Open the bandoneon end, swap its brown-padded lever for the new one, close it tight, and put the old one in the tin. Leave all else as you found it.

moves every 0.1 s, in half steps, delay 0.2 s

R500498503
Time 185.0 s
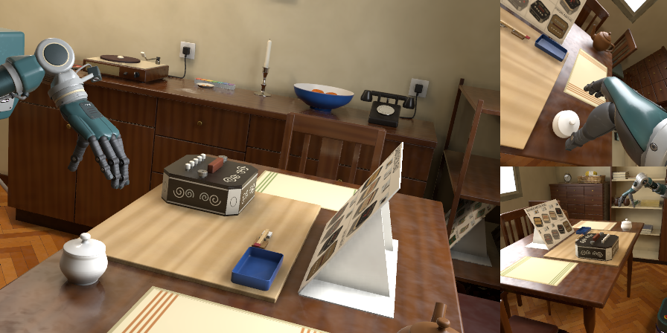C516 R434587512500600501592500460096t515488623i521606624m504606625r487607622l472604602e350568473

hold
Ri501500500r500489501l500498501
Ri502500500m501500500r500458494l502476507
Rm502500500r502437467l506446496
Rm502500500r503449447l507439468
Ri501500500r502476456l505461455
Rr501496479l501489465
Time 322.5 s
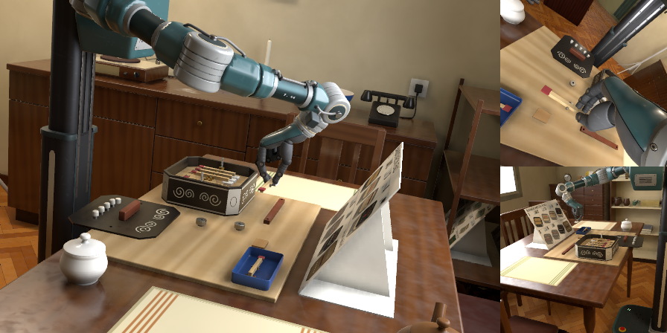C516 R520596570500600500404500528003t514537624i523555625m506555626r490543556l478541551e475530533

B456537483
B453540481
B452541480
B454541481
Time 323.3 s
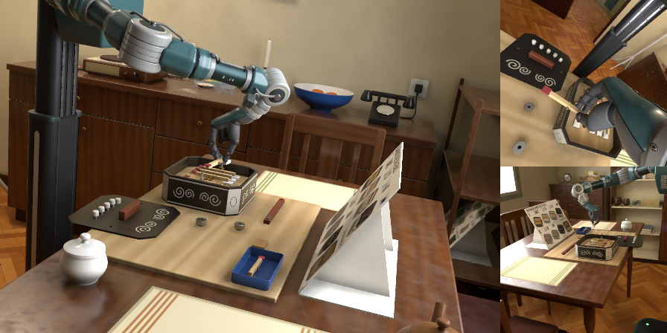C516 R489596602500600500407500538003t514537624i523555625m506555626r490543556l478541551e442530566

B489509495
hold
hold
hold
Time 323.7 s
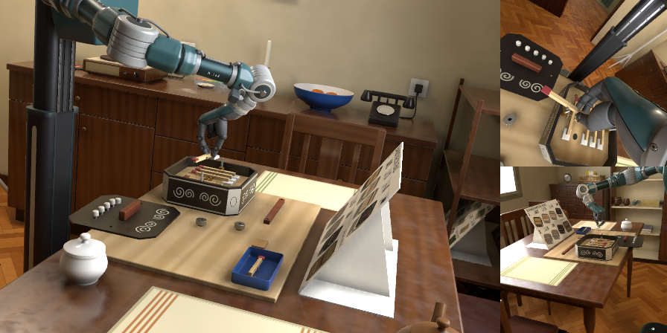C516 R483596608500600500408500540003t514537624i523555625m506555626r490543556l478541551e433530577

hold
hold
hold
hold
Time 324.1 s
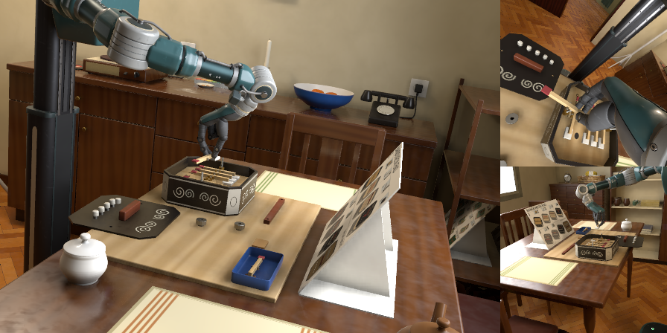C516 R483596607500600500408500540003t514537624i523555625m506555626r490543556l478541551e433530576

hold
R502500509500520500500
R506500516500542500500
R510502521500568500500
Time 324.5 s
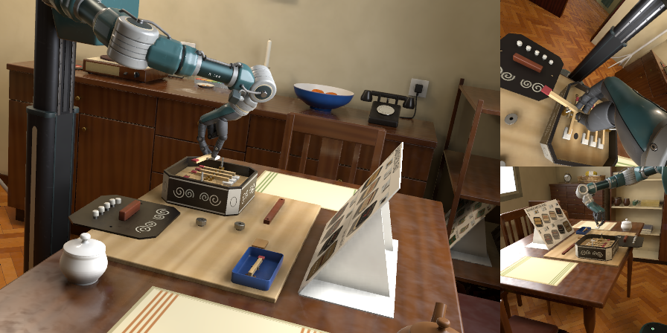C516 R483596608500600500409500541003t514537624i523555625m506555626r490543556l478541551e433530576

R513502525499588498500e464514473
R515502530499598498500e452512465
R514504532502600499500e445514463
R516512531502600499500e443520467
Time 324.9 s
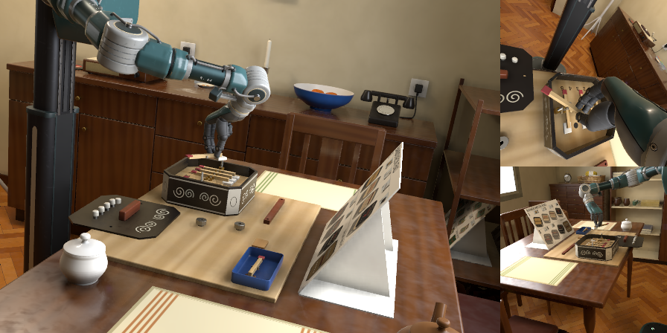C516 R486596612500600499443501582003t514537624i523555625m506555626r490543556l478541551e428533573

R515524530500594497500t500518493m500490495e447518471
R512540524500574497500
R508550519502552499500
R503546513502530499500
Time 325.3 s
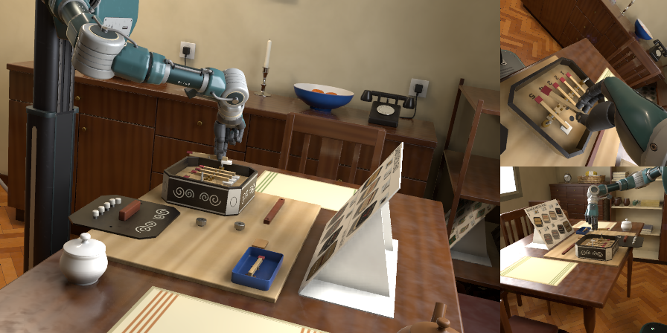C516 R489600618499600499510501600003t514537624i523555625m506555626r490543556l478541551e417536566

R500532506
R498520501499502498500
R498512504
R498506504
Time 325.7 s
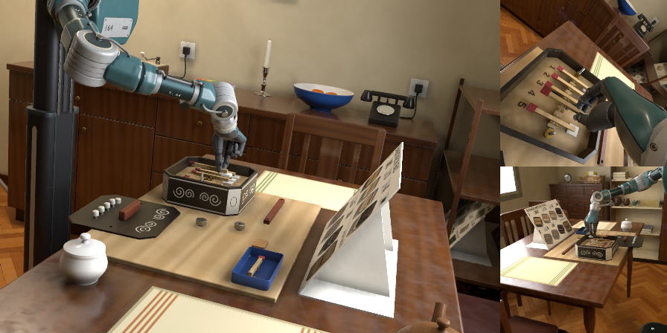C516 R490609620499600500528500596003t514537624i523555625m507555626r490543556l478541551e414540565

hold
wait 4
R500498500
hold
Rt502519493i499492497
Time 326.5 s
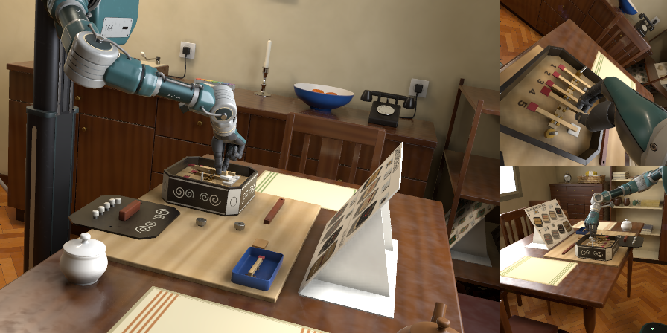C516 R490610620500600500528500596003t514537624i523555625m507555626r490543556l478541551e414541566

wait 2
R497504505503500497500
R496510508505500496500
R495512507505500496500
R495510507
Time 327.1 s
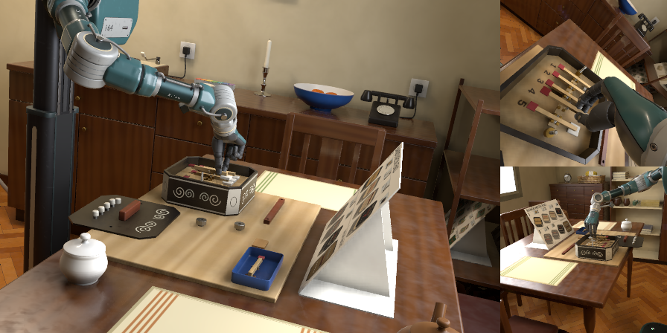C516 R490610620500600501528499596003t514537624i524555625m507555626r490543556l478541551e413542566

R497508505502500499500
R500506506
R500508503
R498508501
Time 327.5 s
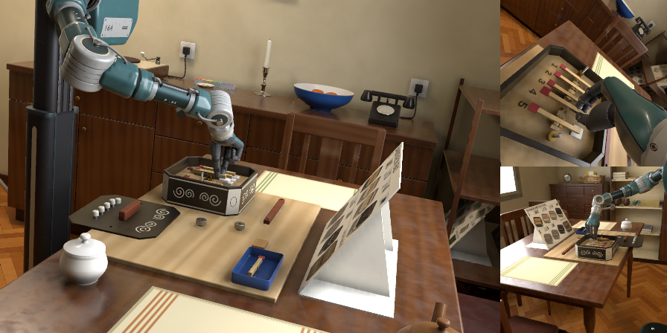C516 R490613621502600503528497596003t514537624i524555625m507555626r490543556l478541551e412544566

R498508501
R498508504
hold
hold
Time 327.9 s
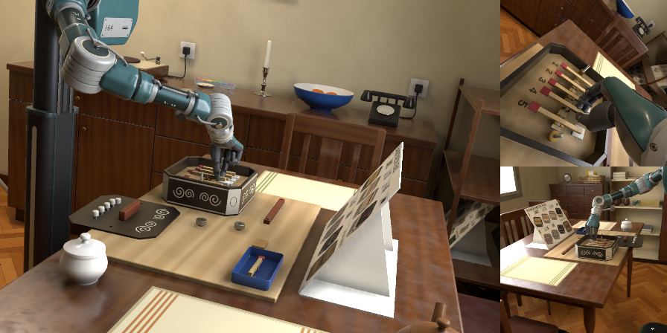C516 R490615621502600503528496596003t514537624i524555625m507555626r490543556l478541551e412545567

hold
R498502501
R498504501
R498504501
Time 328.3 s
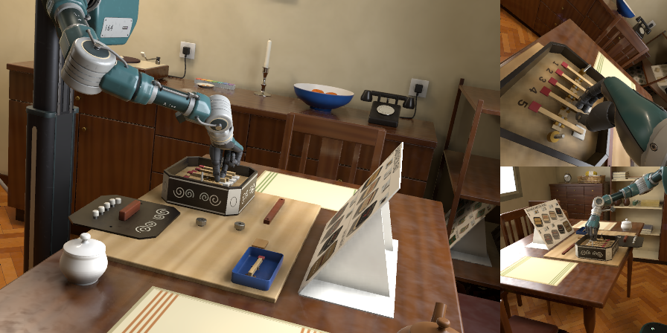C516 R490615621502600503528496596003t514537624i524555625m507555626r490543556l478541551e412545567

R498504501t502514495i498494498m499492496
R500504503t501505499i499498500m500497499
Rt500499500i500501500m500501500
Rt500499500m500501500
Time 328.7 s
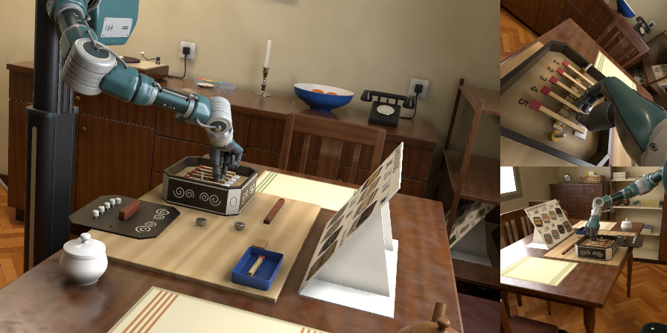C516 R490617621502600503528496596003t515537624i524555625m507555626r490543556l478541551e412545567

R498500501t500499500i500502500m500502500
Rt500498500i500502500m500502500
Rt500497500i500504500m500504500
hold
Ri500502500
